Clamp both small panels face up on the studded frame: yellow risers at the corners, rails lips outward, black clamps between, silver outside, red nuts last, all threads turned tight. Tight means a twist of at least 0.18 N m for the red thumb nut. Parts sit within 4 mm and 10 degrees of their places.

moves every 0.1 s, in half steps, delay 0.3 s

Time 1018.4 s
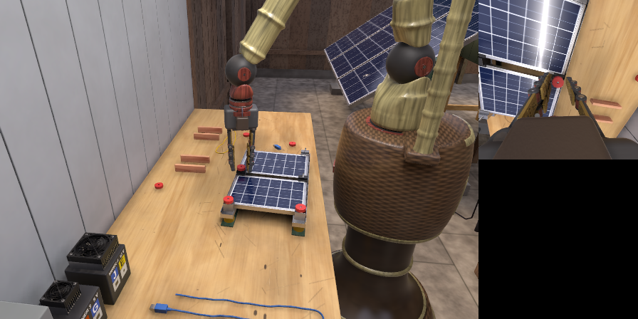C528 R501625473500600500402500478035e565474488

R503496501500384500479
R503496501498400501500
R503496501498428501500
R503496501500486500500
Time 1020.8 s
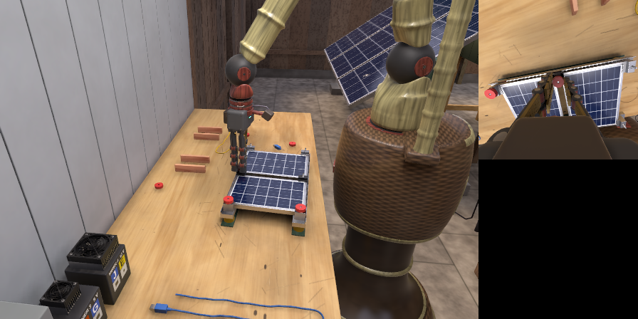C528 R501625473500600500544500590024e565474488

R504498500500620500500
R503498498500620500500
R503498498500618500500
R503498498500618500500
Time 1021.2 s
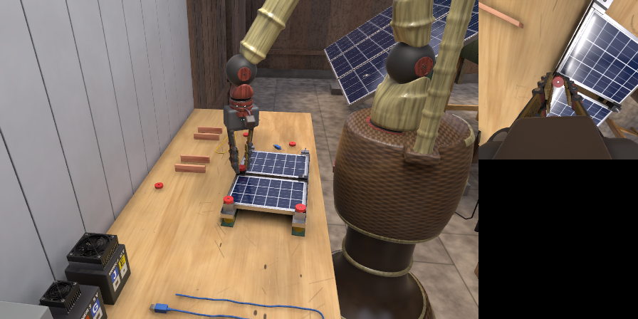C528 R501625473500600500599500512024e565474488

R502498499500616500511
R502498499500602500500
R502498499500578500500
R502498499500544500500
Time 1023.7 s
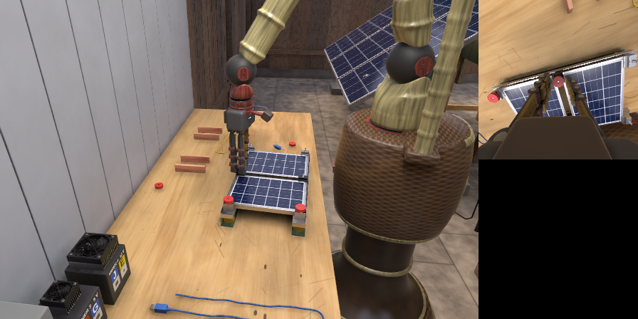C528 R501625473500600500520500598035e565474488

R503498501500380500500
R503498501500380500500
R502496499500380500500
R502496499498380501500
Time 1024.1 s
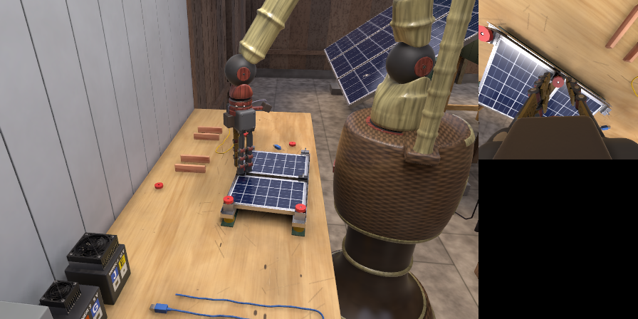C528 R501625473500600500446500584035e565474488

R503496501498380501500
R503496501501382502500
R503496501501382502500
R503496501500380500500
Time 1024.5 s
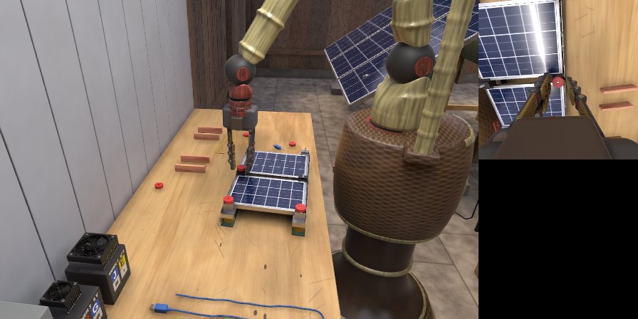C528 R501625473501600500401501511035e565474488

R503496501500380500500
R503496501500384500479
R503496501500400500500
R503496501500428500500
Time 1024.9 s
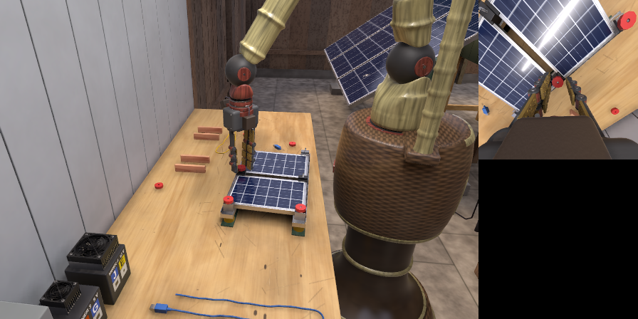C528 R501625473500600500436500423035e565474488

R503498501498486501500
R503498501498544501500
R501496502500586500500
R502496499500608500500
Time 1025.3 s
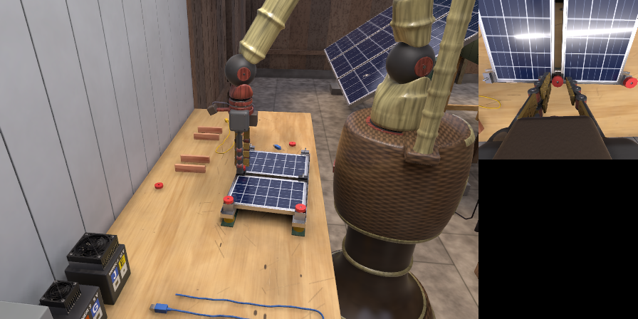C528 R501625473500600500492500400035e565474488

R502496499500618500500
R502496499500622500500
R502496499500622500500
R500496500500622500500
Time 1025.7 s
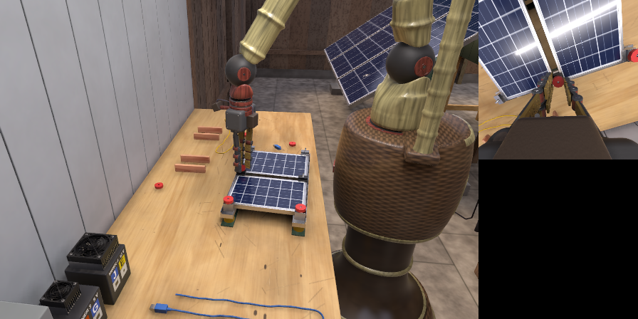C528 R501625473500600500443500418025e565474488

R500496500500620500500
R500496500500620500500
R500496500500622500500
R501496502500622500500
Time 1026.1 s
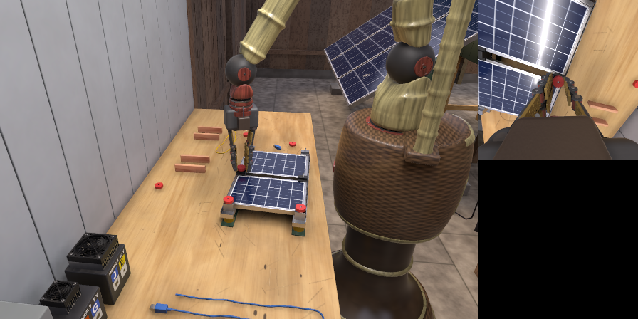C528 R501626473500600500400500504024e565474488

R503496501500620500500
R503496501500620500500
R503496501500620500500
R503496501500620500500
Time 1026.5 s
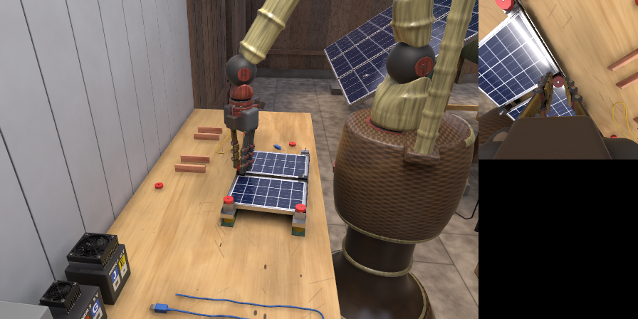C528 R501626473500600500440500580024e565474488

R503496501500620500500
R503496501500620500500
R503496501500620500500
R504496500500620500500
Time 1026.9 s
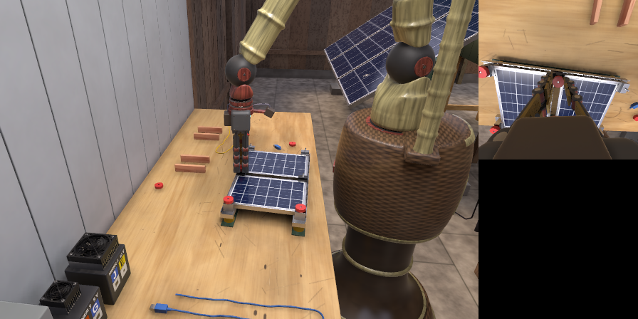C528 R501626473500600500512500599024e565474488

R504496500500620500500
R504496500500620500500
R504496500500620500500
R503496498500620500500
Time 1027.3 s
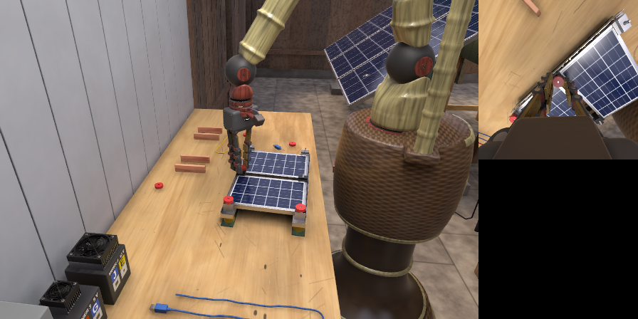C528 R501626473500600500585500553024e565474488

R503496498500620500500
R503496498500616500511
R503496498500600500500
R503496498500578500500
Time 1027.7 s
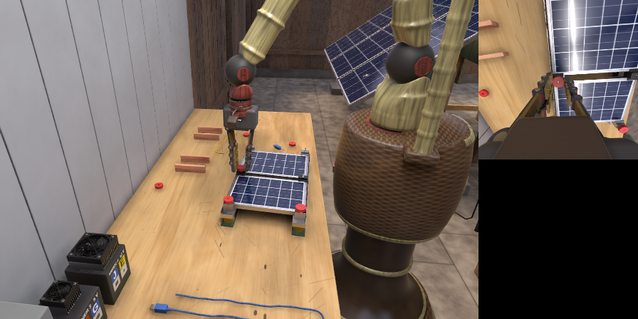C528 R501626473500600500595500468024e565474488

R503496498500544500500
hold
R503496501500502500500
hold
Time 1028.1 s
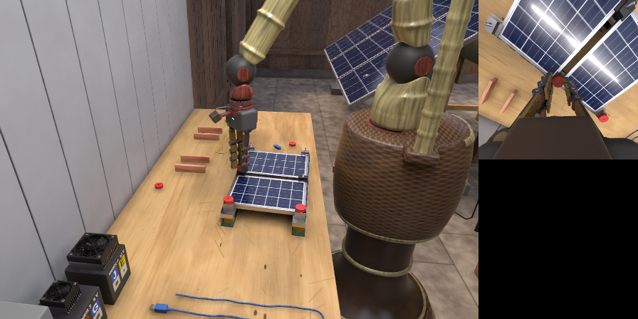C528 R501626473500600500545500411026e565474488

hold
hold
hold
R503498501500472500500
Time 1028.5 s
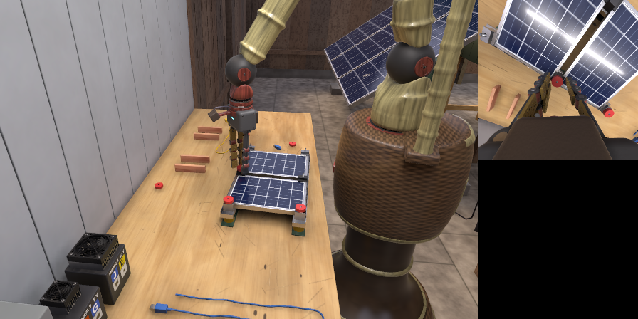C528 R501626473500600500543500410035e565474488

R503498501500440500500
R503496501500412500500
R503496501498396501500
R504496502498388501500
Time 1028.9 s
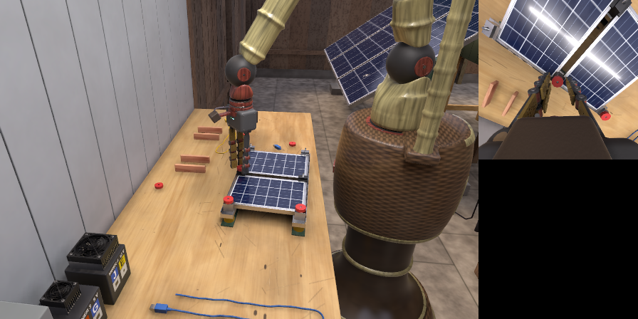C528 R501626473500600500561500421035e565474488

R502496503500384500500
R501496502501384502500
R501496502500386500500
R504496502500386500500
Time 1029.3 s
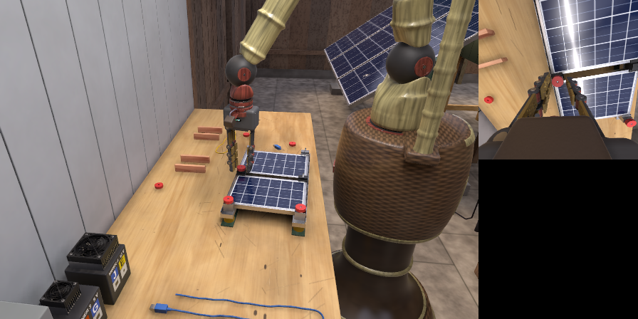C528 R501626473500600500599500489035e565474488

R501496502500384500500
R503496501500384500500
R503496501500386500500
R503496501500386500500
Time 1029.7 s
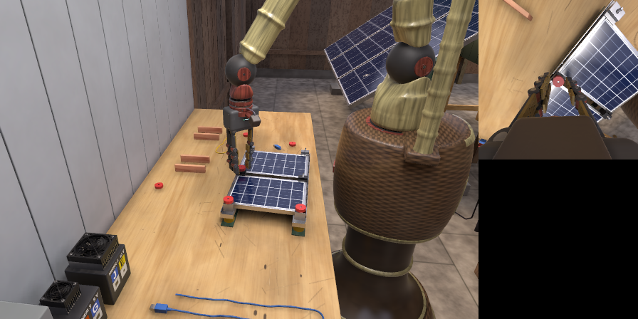C528 R501625473500600500574500567035e565474488

R501498502500384500500
R501496502500384500500
R501496502500386500500
R503496501498386501500
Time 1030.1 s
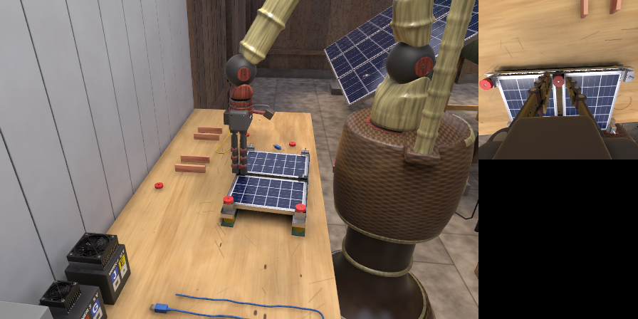C528 R501625473500600500498500600035e565474488

R502498499498384501500
R503496501500384500500
R503496501501384502500
R503496501501386502500
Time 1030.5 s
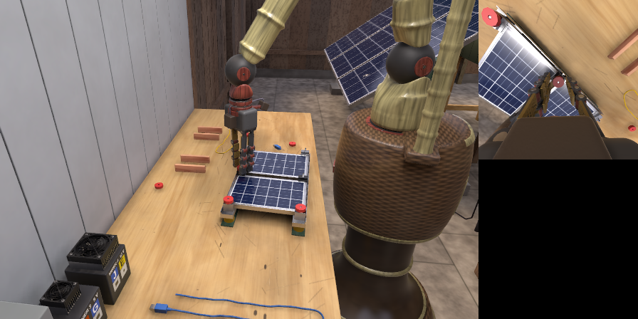C528 R501625473500600499424500565035e565474488

R503496501500388500479
R502496499500404500500
R503498501500430500500
R503498501500484500500
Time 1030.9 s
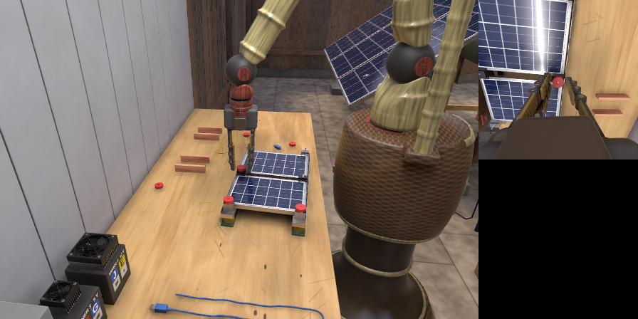C528 R501625473500600500400500496035e565474488

R503496501500538500500
R501496502500578500500
R501496502500600500500
R501496502500608500500
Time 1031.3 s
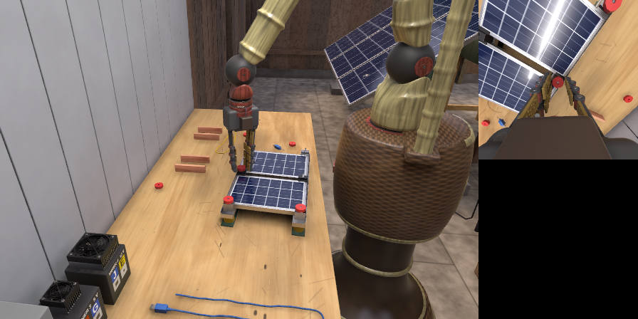C528 R501625473500600500405500470025e565474488

R503496501500608500500
R504496502500608500500
R504496502500608500500
R505496501500608500500
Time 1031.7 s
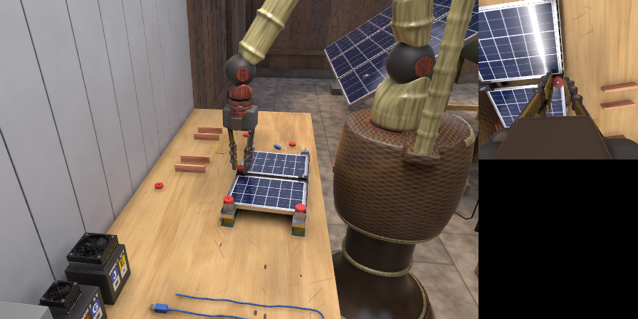C528 R501626473500600500406500535024e565474488

R504496500500608500500
R504496500500610500500
R504496500500610500500
R506496499500610500500
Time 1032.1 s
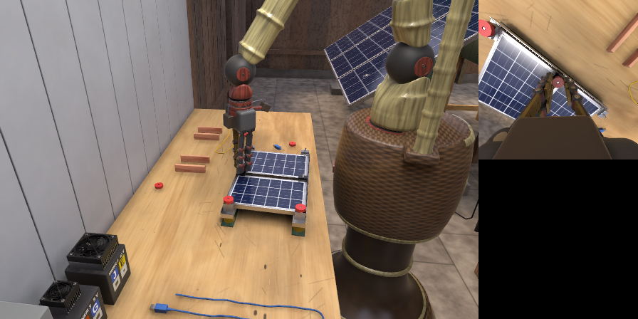C528 R501626473500600500468500595024e565474488

R506496499500608500500
R505496497500594500500
R505496497500574500500
R505496497500544500500
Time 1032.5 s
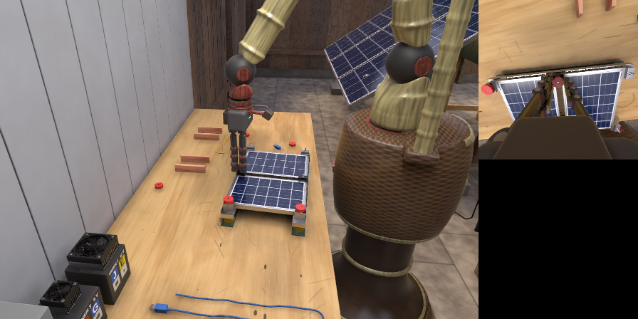C528 R501626473500600500544500590024e565474488

hold
hold
hold
R503496498497502499516
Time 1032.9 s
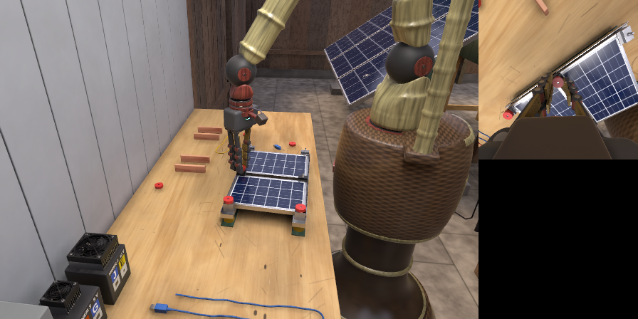C528 R501626474500600501570500571024e565474488

hold
hold
hold
hold
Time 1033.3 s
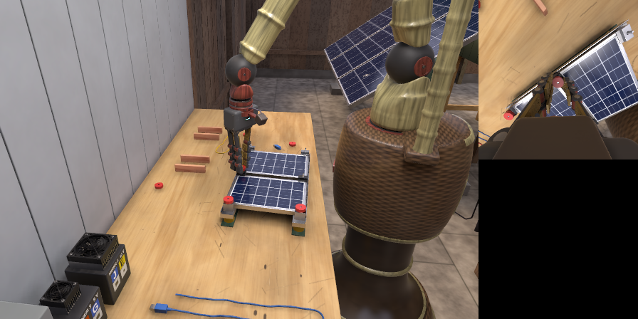C528 R501626473500600500571500570026e565474488

hold
R503498501500500500500
hold
R503496501
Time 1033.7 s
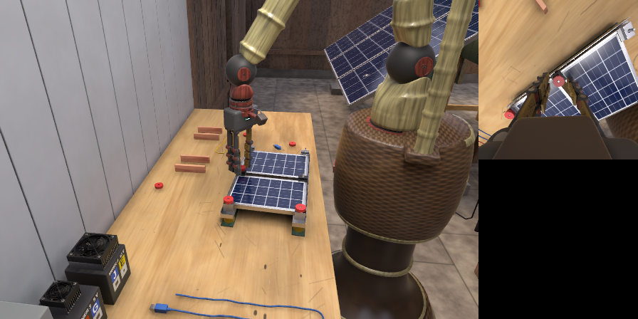C528 R501625473500600500571500570040e565474488

hold
hold
R503482505500498500500
R503466512500492500503
R503462537501476502500
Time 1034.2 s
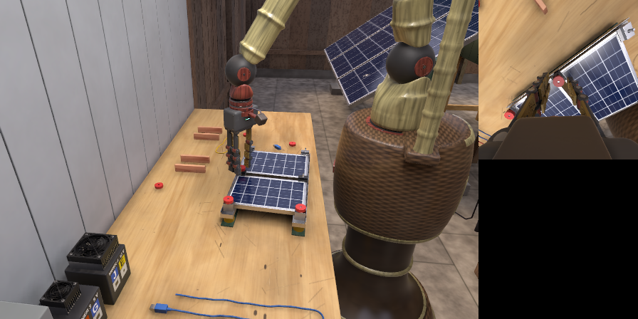C528 R501625473500600500572500570040e565474488

R505470569501456502500
R507482595500436500500
R507490612500424500500
R508498616502420499500
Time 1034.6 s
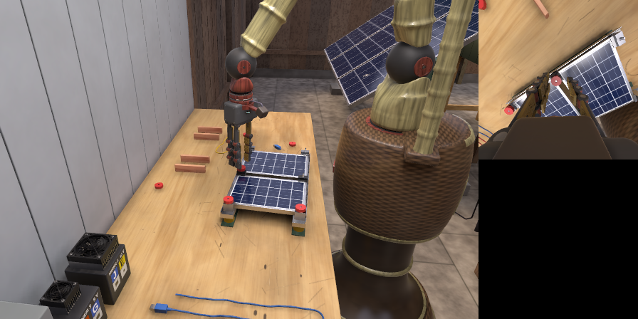C528 R501620478500600500562500578040e569470492

R508498616502420499500
R509498618503420501500
R508498620503420501500
R509502618503420501500
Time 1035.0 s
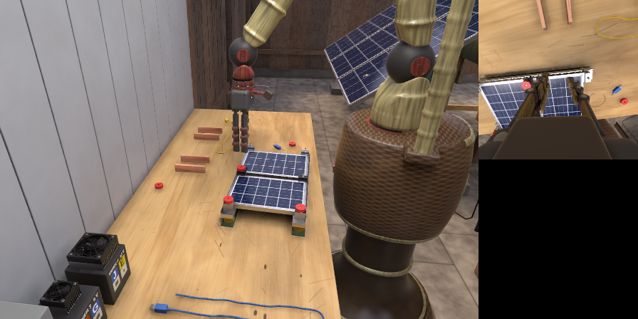C528 R502619502500600499512501599043e570469503

R508508616503420501500
R508518616503420501500
R508526616503422501500
R507530614503424501500
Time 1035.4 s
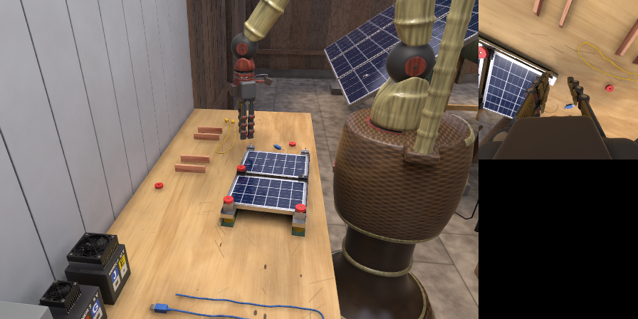C528 R504619523500600499461501592043e570470512

R507530612503424501500
R507528603503430501500
R507522587503440501500
R504514562503456501500
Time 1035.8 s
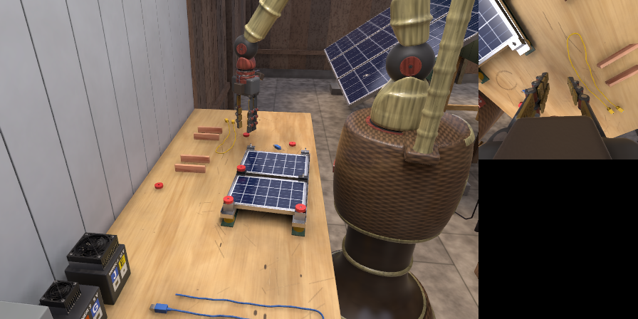C528 R505625551500600499414501550043e566476527

R503508540503472501500
R502504520503486501500
hold
hold
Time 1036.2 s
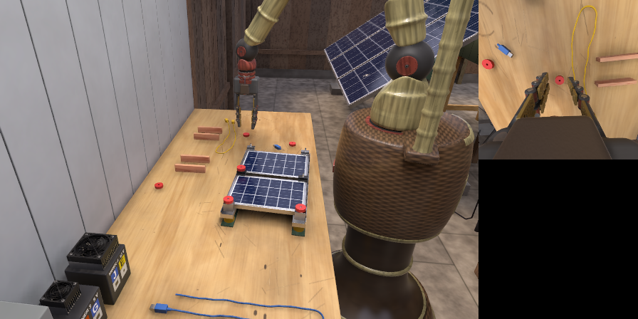C528 R506630566500600499401500516043e565480535

hold
hold
hold
R499498498
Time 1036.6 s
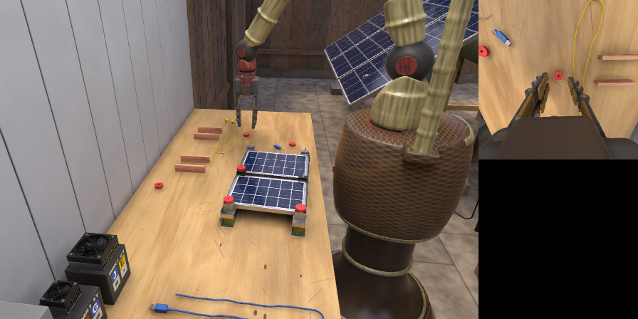C528 R506631569500600500400500509043e564481536

hold
hold
hold
R502516499
R502534499
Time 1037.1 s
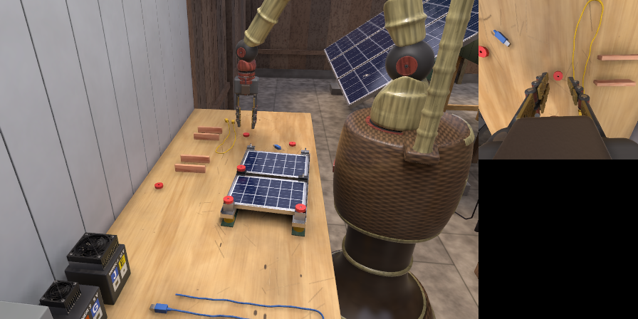C528 R506631569500600500400500509043e564481536

R503544498
R502540499500500500471
R503526498
R504510500
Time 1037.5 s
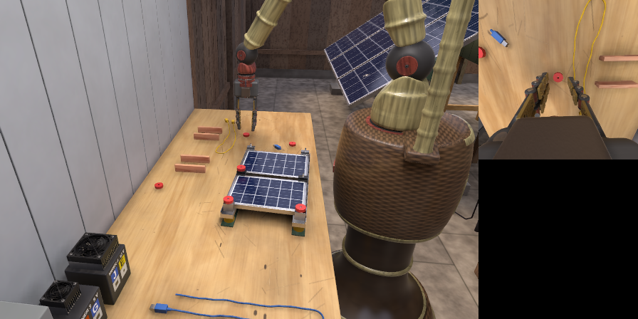C528 R506636569500600500400500509043e561484537

R503498501
hold
R500496500
hold
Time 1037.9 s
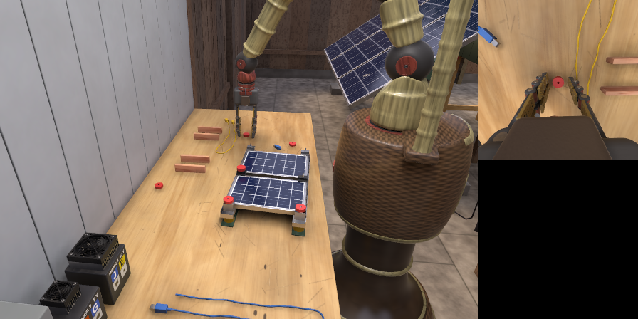C528 R506641568500600500400500509042e560487538

hold
hold
R502482499
R503464494500496500500
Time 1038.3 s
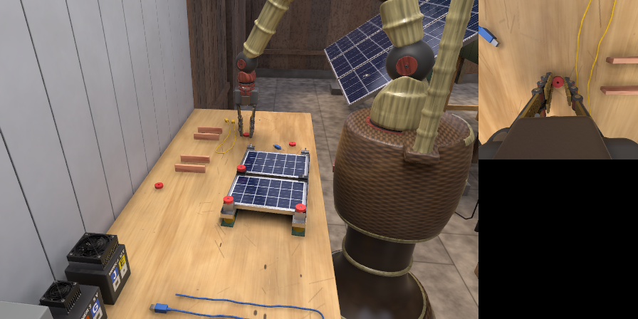C528 R506641569500600500400500509025e559487538

R503446473500482500500
R506440448500464500500
R506446420500444500500
R508458398500430500500
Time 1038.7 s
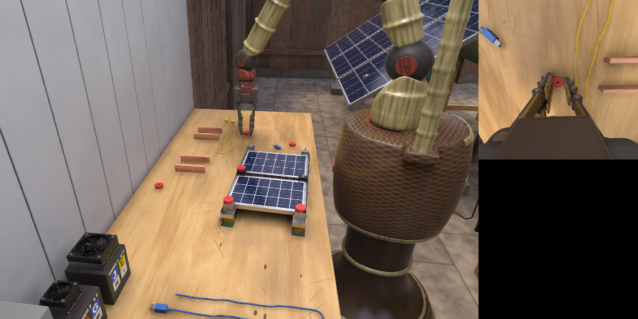C528 R506636568500600500400500507024e562482535

R510464390499424498500
R510464390499424498500
R510466390497422499500
R508472391497424499500
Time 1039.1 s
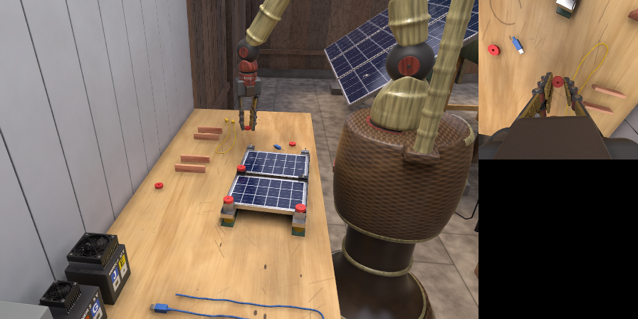C528 R507626549499600501407500464024e568474523

R507482401497430499500
R507494417497440499500
R507502440497456499500
R505502460497472499500
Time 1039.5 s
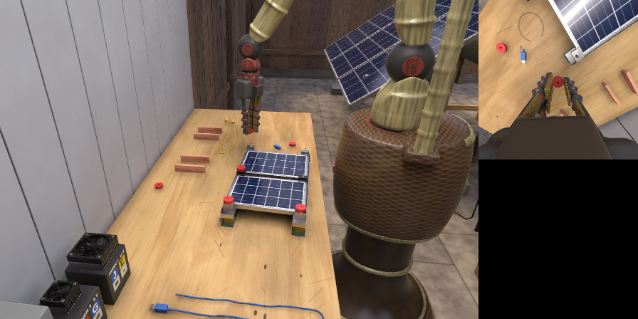C528 R508621529500600501435501424024e572469513

R503500482497486499500
R502498496
hold
hold
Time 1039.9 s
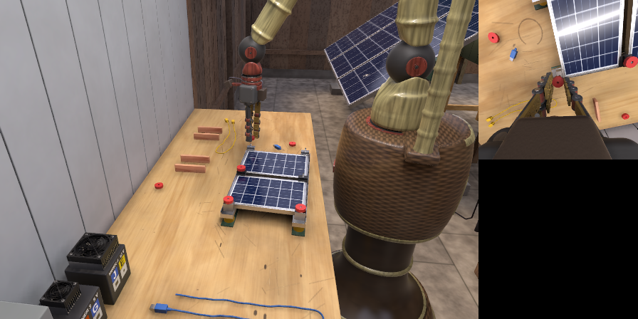C528 R509621514500600500466501406024e573469507

hold
R503506501
R503514501
R503516501
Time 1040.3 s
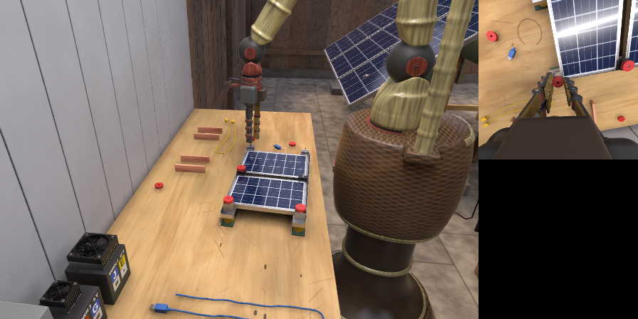C528 R509621514500600500466500406024e573469507

R501512502
R503510501
R503502501
hold
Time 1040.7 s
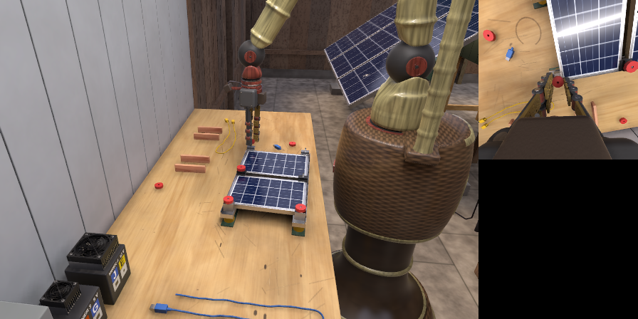C528 R509624514500600500466500406024e571470507

hold
hold
hold
R504498502
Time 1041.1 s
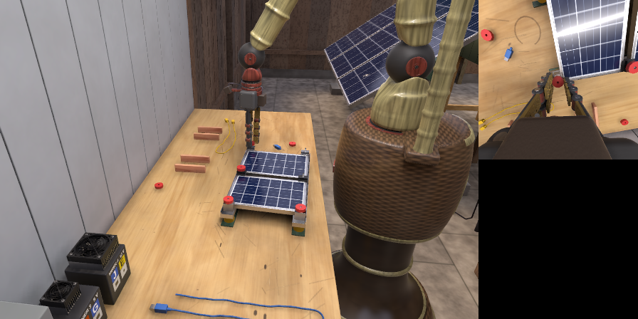C528 R509625514500600500466500406024e570471507

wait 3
R503500501
R503502501500504500500
R503502501500528500500
R503500501500558500500
R503500501500590500500
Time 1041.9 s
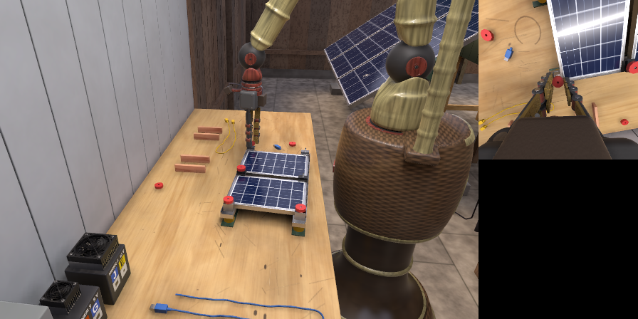C528 R509625514500600500466500406024e570471508

R503500501500610500500
R503500501500618500500
R503500501500620500500
R503500501500622500500
